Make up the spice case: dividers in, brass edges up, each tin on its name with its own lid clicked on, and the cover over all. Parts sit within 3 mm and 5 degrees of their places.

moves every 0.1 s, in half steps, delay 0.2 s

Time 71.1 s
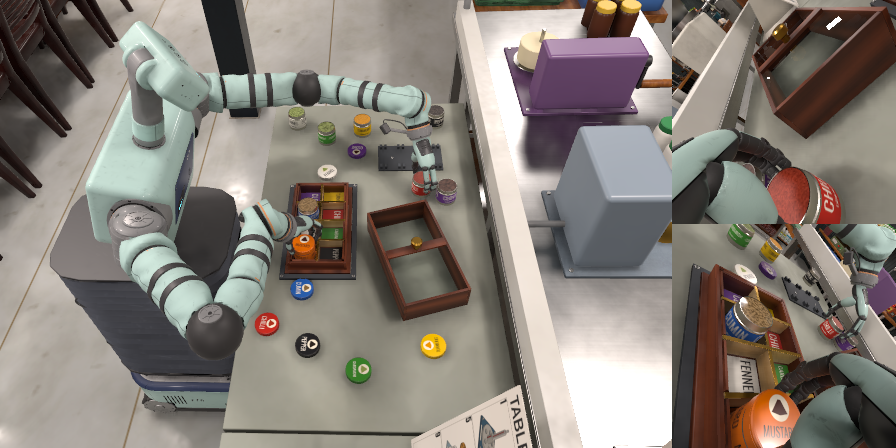C550 R467755445500600500574500568052t513508605i521572605m504573605e438697357 L543760499500600500462500592055t513494605i520425606m506428606e469718548

R492460490500496500500t500489500i499510500 Lt500496500i500503500m500506500
R488462477500490500500t500495500i499504500m501505500 Lt500501500i500503500m500500499
R477472453500478500500m500499500
R467484429500468500500e404510444 Li500503500
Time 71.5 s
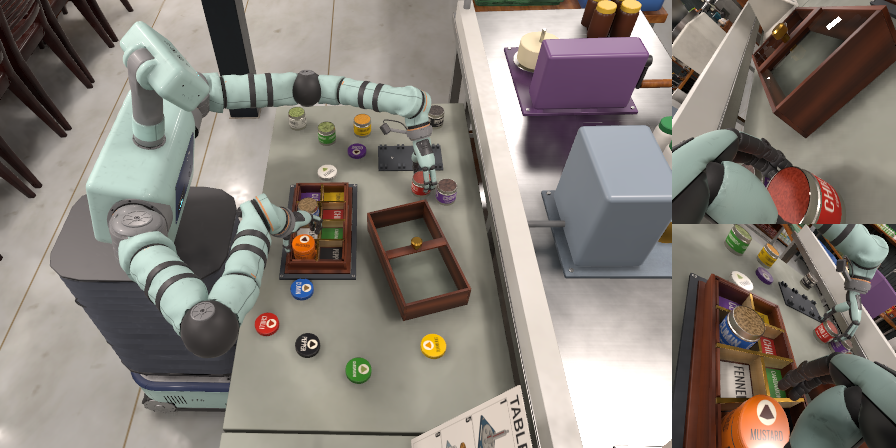C550 R466748443500600500572500570075t513496604i521583606m505584605e433692354 L543760499500600500462500592050t513492605i520428606m506432606e469718548

R456498411501462502500e383520443 Li500503500
R453512402499456503500 L495494498i500504500
R454520399498454501500 L484474497500498500500i500505500
R456526403498456501500 L470456493500494500500
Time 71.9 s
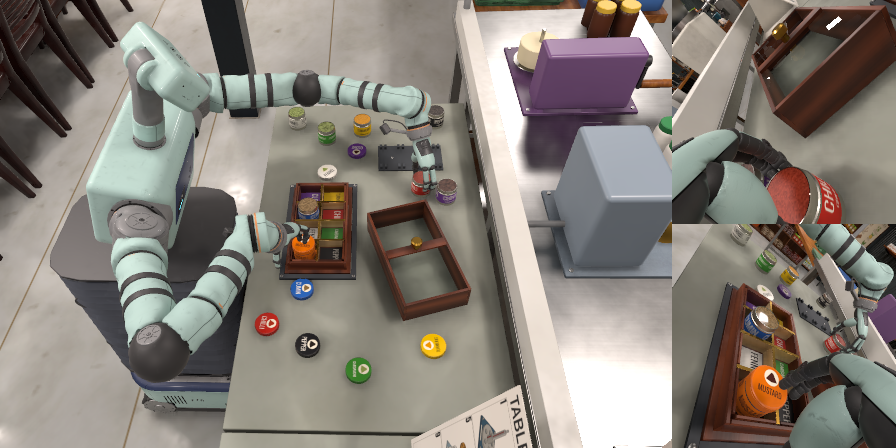C550 R459746427500600501552500585073t513497604i520582606m505582605e408691343 L543759498500600500462500592050t513494605i520432606m506431605e469718548

R459532413500460500500 L445448483500490500500i500505500
R462538422500466500500 L422452472500488500500i500506500e481476562
R471540442498474501500 L408462466498486501500i500506500e479472560
R482538466499484503500 L401468465498484501500i500507500
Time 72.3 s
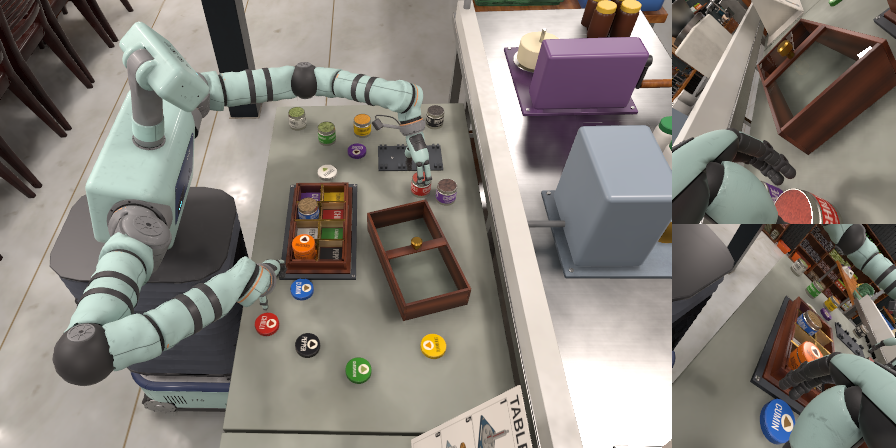C550 R450753407501600501523499597073t513497604i520582606m505582605e390683343 L535751495501600501456500590047t513494605i520437606m506431605e466714559

R490522484 L398474463499484503500i500507500
R496506495498498501500 L398480463499484503500i500507500
L396484464499484503500i500507500
L396488464501484502500i500507500
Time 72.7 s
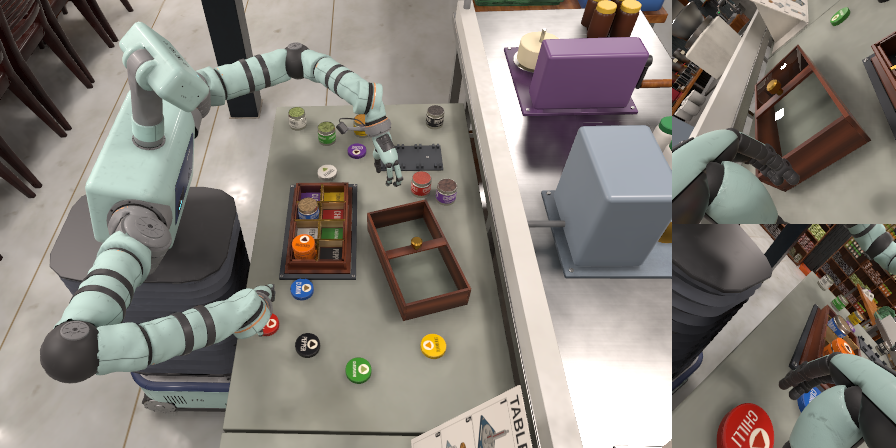C550 R447759400500600501513499599073t513497604i520582606m505582605e390684343 L513745487501600500446500584043t513493605i520445606m506431605e461707569

R496496501 L400496463501484502500i500507500
L407504465499486503500i500507499
L432516475499490503500t500492500i499505498m500503500
L457524485501494502500t501477497i498510495m499510498
